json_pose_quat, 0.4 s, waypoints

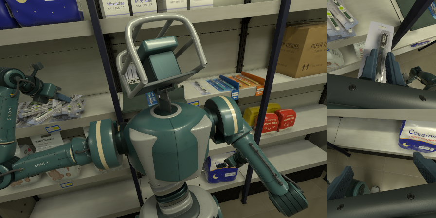R 223 -356 792, 60 23 -77, 35 -94 0, 110. L 271 384 1321, 61 -35 -71, -50 -87 0, 17. Base. Camera -453 76 1595, 87 -12 -48, -19 -98 -9
{"right": {"position": [0.223, -0.356, 0.792], "rotation": [0.061, -0.925, -0.166, -0.337], "gripper": 0.110}, "left": {"position": [0.271, 0.384, 1.321], "rotation": [0.098, 0.892, -0.240, 0.370], "gripper": 0.017}, "base": [0.000, 0.000, 0.000]}

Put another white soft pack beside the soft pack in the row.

{"right": {"position": [0.223, -0.356, 0.791]}, "left": {"position": [0.272, 0.383, 1.321], "gripper": 0.014}, "base": [0.001, -0.068, 0.000]}
